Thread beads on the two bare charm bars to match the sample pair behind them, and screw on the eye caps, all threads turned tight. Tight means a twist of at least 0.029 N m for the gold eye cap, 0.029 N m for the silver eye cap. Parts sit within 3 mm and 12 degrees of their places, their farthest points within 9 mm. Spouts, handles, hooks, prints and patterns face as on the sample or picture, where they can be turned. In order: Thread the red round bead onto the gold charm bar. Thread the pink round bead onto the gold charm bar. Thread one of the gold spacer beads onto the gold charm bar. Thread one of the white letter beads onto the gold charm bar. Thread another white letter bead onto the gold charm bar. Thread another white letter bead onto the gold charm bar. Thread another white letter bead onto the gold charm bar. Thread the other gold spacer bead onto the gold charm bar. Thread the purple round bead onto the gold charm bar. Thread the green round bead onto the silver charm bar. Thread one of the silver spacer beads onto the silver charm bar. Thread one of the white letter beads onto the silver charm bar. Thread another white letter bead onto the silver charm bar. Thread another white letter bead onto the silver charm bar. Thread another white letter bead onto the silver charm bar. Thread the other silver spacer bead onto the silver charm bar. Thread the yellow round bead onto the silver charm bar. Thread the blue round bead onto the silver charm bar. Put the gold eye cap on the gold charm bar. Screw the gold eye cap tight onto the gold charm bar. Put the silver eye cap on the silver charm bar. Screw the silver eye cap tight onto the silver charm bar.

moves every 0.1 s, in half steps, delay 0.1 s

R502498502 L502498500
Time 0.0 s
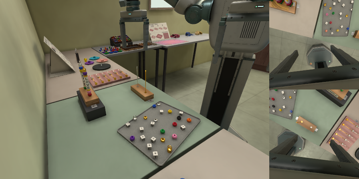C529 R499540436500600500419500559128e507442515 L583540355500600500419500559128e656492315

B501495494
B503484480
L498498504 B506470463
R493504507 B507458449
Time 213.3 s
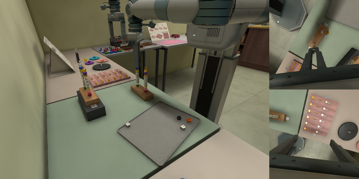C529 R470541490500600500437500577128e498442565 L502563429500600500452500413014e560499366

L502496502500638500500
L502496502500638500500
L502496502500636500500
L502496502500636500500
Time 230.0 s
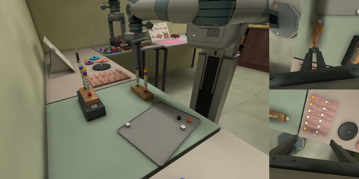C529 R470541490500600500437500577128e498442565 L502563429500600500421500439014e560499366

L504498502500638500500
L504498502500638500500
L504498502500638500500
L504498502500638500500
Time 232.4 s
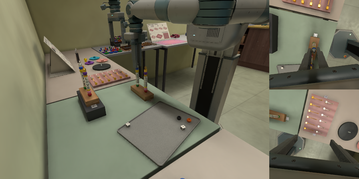C529 R470541490500600500437500577128e498442565 L502563429500600500556500583021e560499366

L504498500500392500500
L502496500500372500500
L502496500500364500500
L502498500500362500500
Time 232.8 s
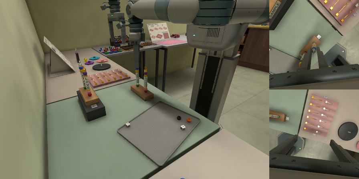C529 R470541490500600500437500577128e498442565 L502563429500600500483500599021e560499366

L502498500500362500500
L504498500500362500500
L504498500500362500500e498510502
L504498500500362500500
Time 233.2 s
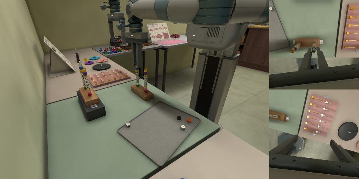C529 R470541490500600500437500577128e498442565 L502563429500600500416500554021e560499367

L502498500500362500500
L502498500500362500500
L502498500500364502500
L504498500500364502500
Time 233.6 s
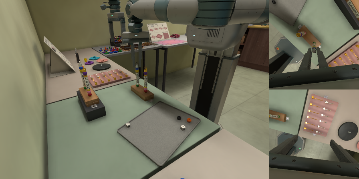C529 R470541490500600500437500577128e498442565 L502563429500600500403500474021e560499367

L504498500500362500500
L504498500500362500500
L502498500500362500500
L502498500500362500500
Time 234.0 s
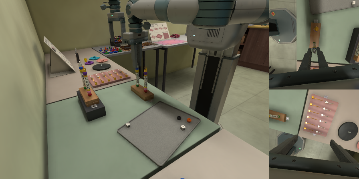C529 R470541490500600500437500577128e498442565 L502563429500600500454500411021e560499367

L502498502500362500500
L504498502500362500500
L504498500500362502500
L504498500500364502500
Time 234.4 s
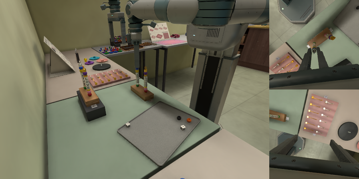C529 R470541490500600500437500577128e498442565 L502563429500600500525500403021e560499367

L502498500500364500500
L502498500500362500500
L502498500500362500500
L504498500500362500500
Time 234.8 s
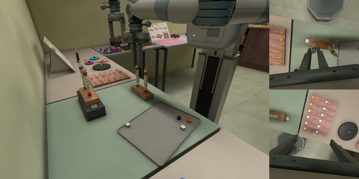C529 R470541490500600500437500577128e498442565 L502563429500600500593500462021e560499366

L504498500500380500500
L504498500500412500500
L502500500500446500500
hold
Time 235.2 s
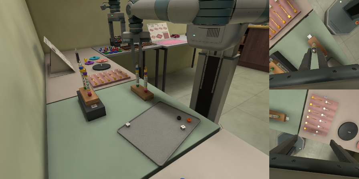C529 R470541490500600500437500577128e498442565 L502563429500600500600500510021e560499366

hold
L504498500
L504498500500500500487
hold
